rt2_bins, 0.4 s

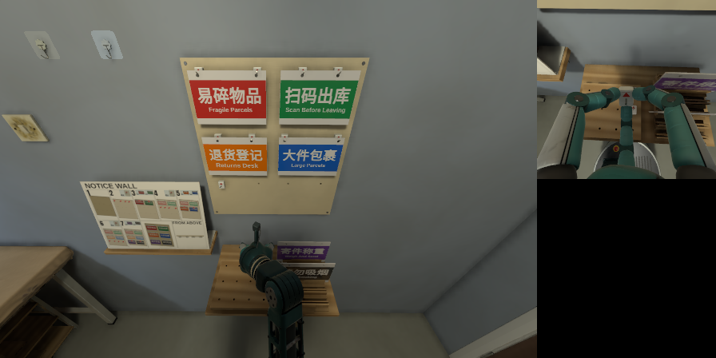R 25 467 192, 1 71 -70, 85 -38 -37, 21, tips 0 -19 151, 16 9 151, -16 9 151. Base. Head 86 33. Camera 36 89 734, 6 84 -54, 100 -7 0

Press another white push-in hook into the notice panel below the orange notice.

0 131 148 160 174 125 128 245 128 128 128 128 127 128 128 128 128 128 128 128 128 128
